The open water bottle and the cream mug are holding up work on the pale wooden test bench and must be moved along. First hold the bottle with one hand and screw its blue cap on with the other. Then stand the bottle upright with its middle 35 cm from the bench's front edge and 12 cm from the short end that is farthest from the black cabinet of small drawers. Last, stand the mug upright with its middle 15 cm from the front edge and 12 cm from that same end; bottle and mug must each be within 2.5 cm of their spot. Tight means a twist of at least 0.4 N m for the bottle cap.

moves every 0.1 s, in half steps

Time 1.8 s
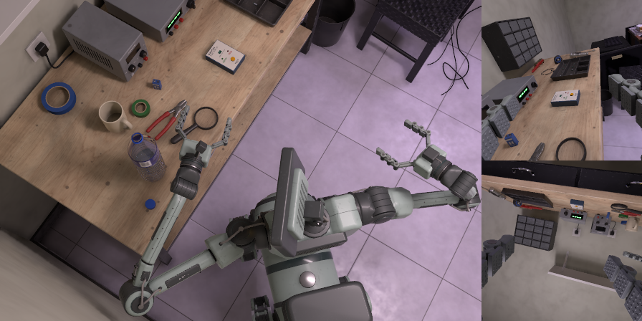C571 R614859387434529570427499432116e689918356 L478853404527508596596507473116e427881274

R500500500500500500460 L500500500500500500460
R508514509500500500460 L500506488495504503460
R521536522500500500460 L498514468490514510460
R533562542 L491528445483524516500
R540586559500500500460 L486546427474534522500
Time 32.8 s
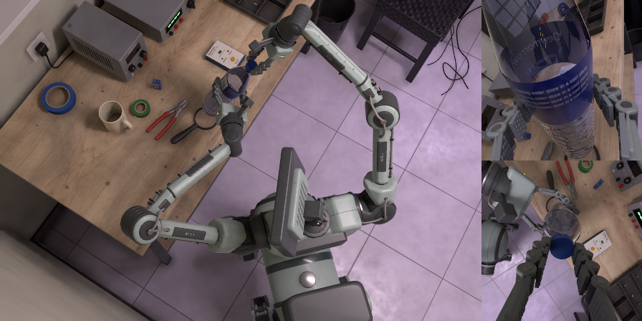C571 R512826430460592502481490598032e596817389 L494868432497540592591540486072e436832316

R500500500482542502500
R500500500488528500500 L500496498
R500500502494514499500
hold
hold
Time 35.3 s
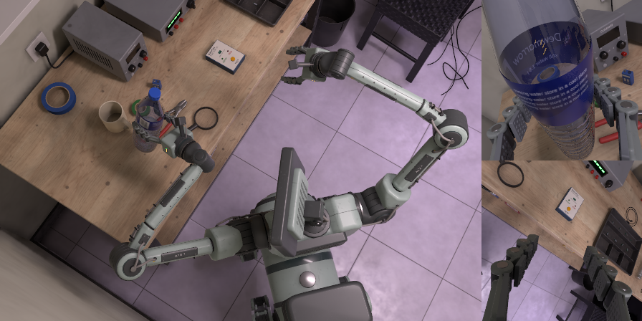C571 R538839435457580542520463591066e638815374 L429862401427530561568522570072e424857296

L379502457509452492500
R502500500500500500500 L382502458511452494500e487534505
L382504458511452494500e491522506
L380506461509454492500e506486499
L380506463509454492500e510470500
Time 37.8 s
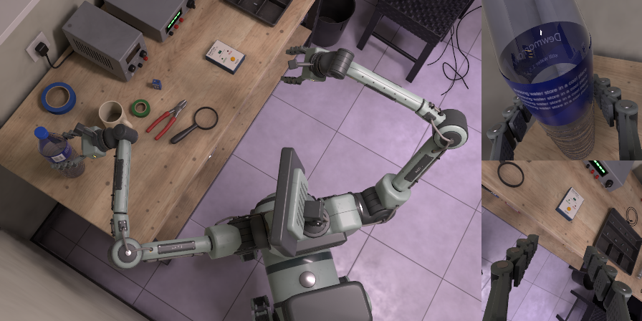C571 R538839435457580542519463591066e638815374 L363875381408539491491502600072e421860302

L502498500
L502500500
L500502500500500500540
L500500500500500500540
L500500500500500500540
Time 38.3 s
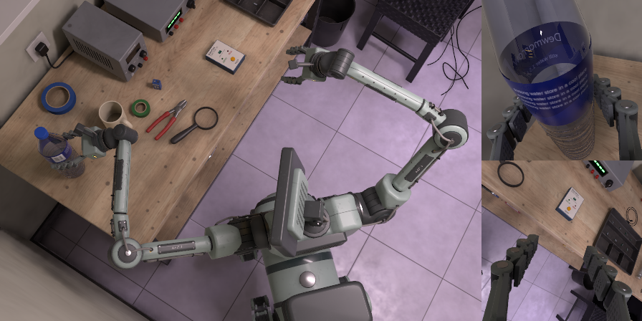C571 R538839435457580542520463591066e638815374 L363875381408539491491501600072e421860302

L502500500500500500540
L502502500500500500540
L500502500500500500531
hold
hold
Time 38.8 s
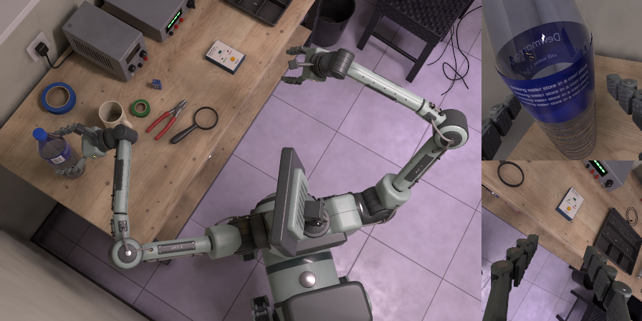C571 R538839435457580542520463591066e638815374 L363875381408539491491501600112e421860302

hold
hold
L513496502
L531488504
L558476507e520448506
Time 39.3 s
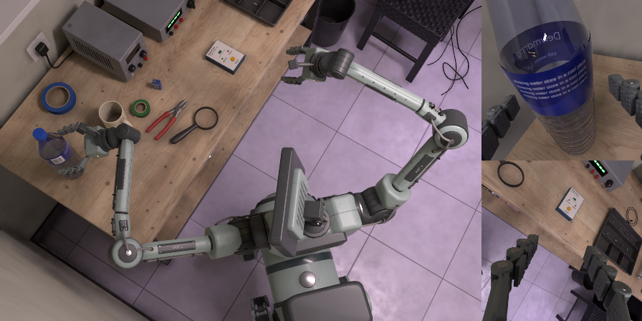C571 R538839435457580542520463591066e638815374 L366874381408539491491501600116e422859302

L582466510e537416511
R502500500 L591474525499504494500e538420519
L587500550499514484500e524450528
L577520568497524476500
L572530575496528472500
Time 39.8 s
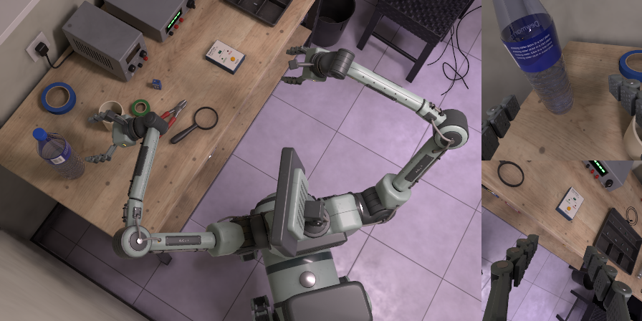C571 R538839435457580542520463591066e638814374 L387871389411545497498503600116e429842308

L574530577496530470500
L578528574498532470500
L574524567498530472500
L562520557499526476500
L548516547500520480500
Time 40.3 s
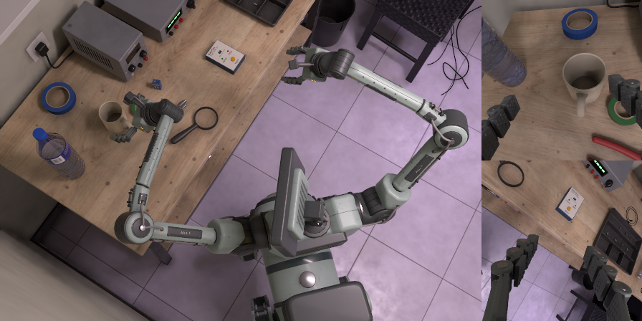C571 R538839435457580542520463591066e638814374 L409878410429568518527503596116e431839317

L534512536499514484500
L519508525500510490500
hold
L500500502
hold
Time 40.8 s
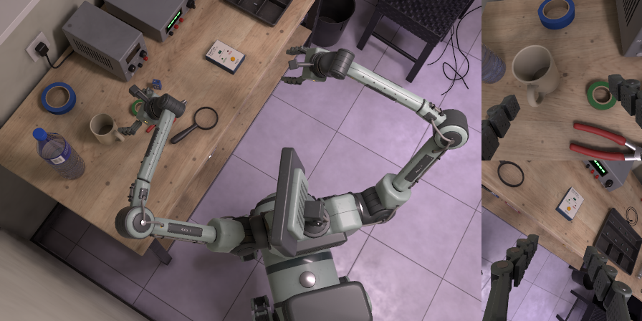C571 R538839435457580542520463591066e638814374 L414880416436573523534501594116e431838319

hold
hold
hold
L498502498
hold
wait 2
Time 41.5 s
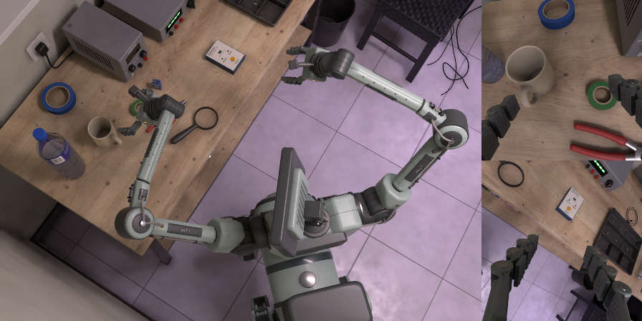C571 R538839435457580542520463591066e638814374 L414880416436573523535500594116e431839319

L483506487500488500500
L464514473500476502500
L445524462500472502500
L434534456500472502500e481530487
L435544472500482502500
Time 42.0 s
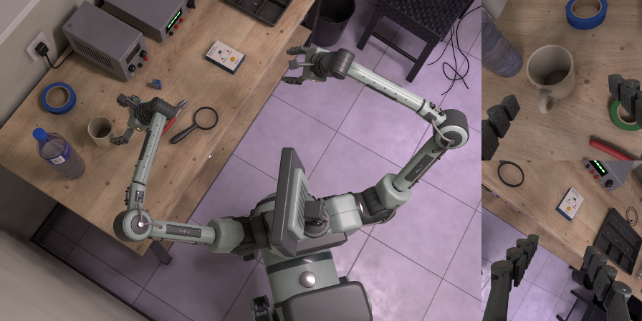C571 R538839435457580542520463591066e638815374 L405884409432572512518500598116e429842318

L444550493
L456546505
L466538505500500500500
L474528503
L480520502
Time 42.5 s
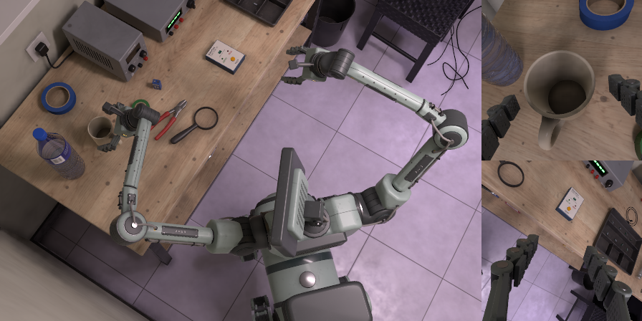C571 R538839435457580542520463591066e638815374 L391897407432572508512500599116e425848318

hold
L498502500
hold
L500500500500500500460
L500500500500500500460
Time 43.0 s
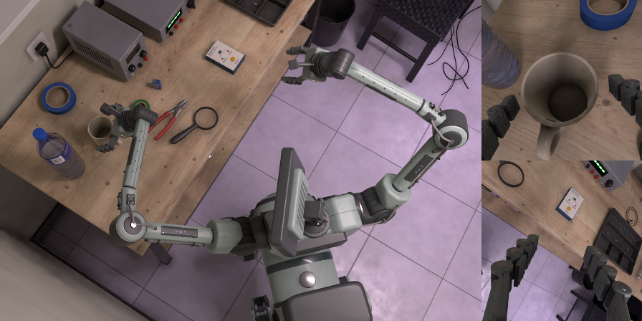C571 R538839435457580542520463591066e638815374 L389898408431572508512500599116e425849318

L500500500500500500460
hold
L500500500500500500461
hold
hold
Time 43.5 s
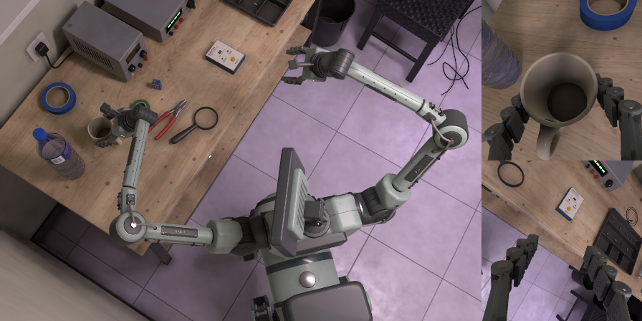C571 R538839435457580542520463591066e638815374 L389898408431572509513500599076e425849318

hold
hold
hold
hold
hold
L504476491500498500500
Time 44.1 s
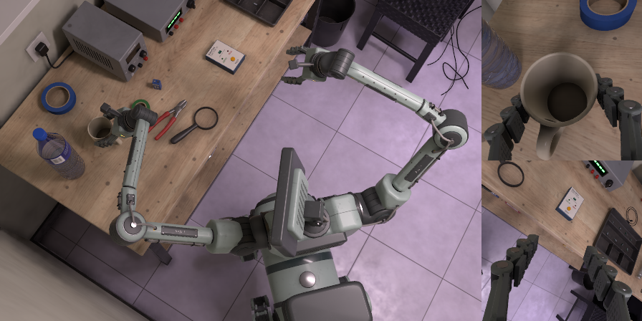C571 R538839435457580542520463591066e638815374 L389898407432572508512500599076e425849318

L509454474500494500500
L519460433502476500500
L529484392500456500500
L535500377498448500500e516478456
L537502376498448500500e540442453
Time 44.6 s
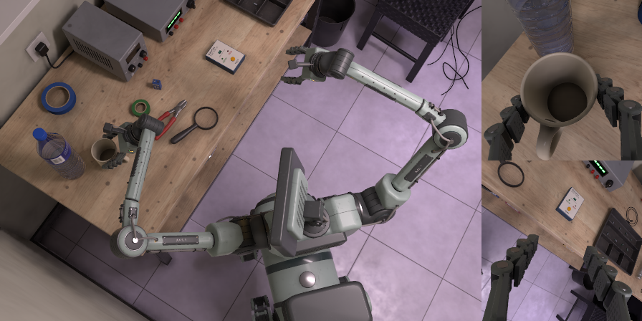C571 R538839435457580541519463591066e638815375 L396892383432572487481499598076e426847308

L533496381498450500500e557424456
L529492392498454500500e566422460
L524492407498460500500e559438468
L523496422498466500500e539466470
L517512444500478498500e516490476
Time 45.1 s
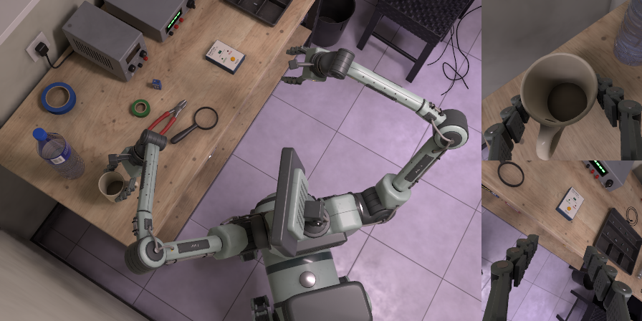C571 R538839435457580542520463591066e638815375 L404892357441572464447499585076e440832297

L511526463500488498500e501504485
L504530481498494500500
L503524495
L502514500
hold
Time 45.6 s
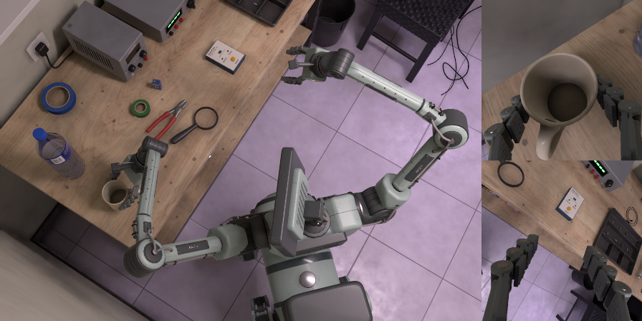C571 R538839435457580542520463591066e638814374 L405898354443572461444500583076e440833295

hold
hold
L500500502500500500540
hold
L500500500
hold
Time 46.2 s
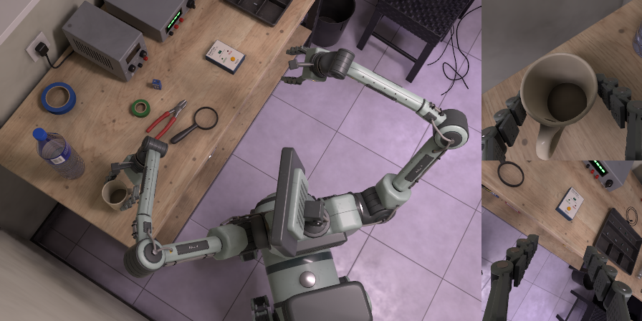C571 R538839435457580542520463591066e638814374 L405898354443572461444500583092e439833295

hold
hold
hold
hold
L502496502
L512482510
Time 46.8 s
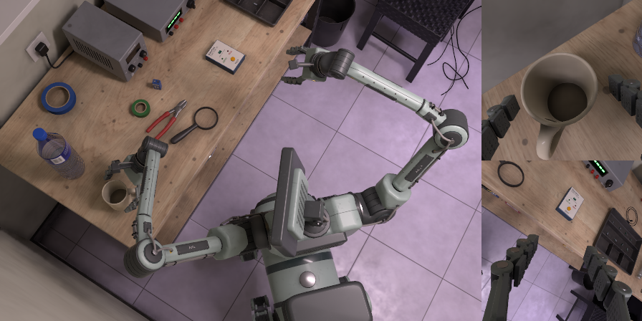C571 R538839435457580542520463591066e638814374 L405898354443572461444500583116e440833295

L524464518
L540444527
L549426533
L554420536
L554422536
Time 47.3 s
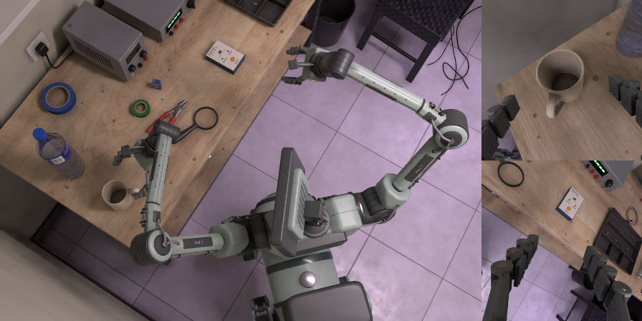C571 R538839435457580542520463591066e638814374 L416881362443572461444500583116e446825302

L545438530
L531456520
L515478511
L503494504
hold
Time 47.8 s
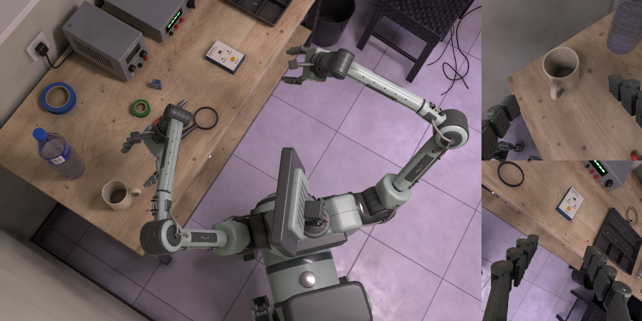C571 R538839435457580542520463591066e638814374 L423871367443572461444500583116e451819306

hold
hold
L500500500
hold
hold
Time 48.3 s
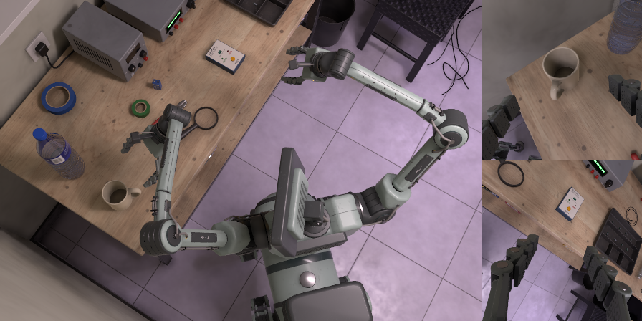C571 R538839435457580542520463591066e638814374 L423871367443572461444500583116e451819306

hold
hold
hold
hold
hold
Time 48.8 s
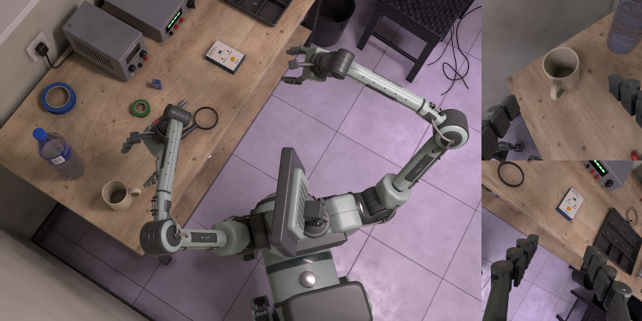C571 R538839435457580542520463591066e638814374 L423871367443572461444500583116e451819306

done
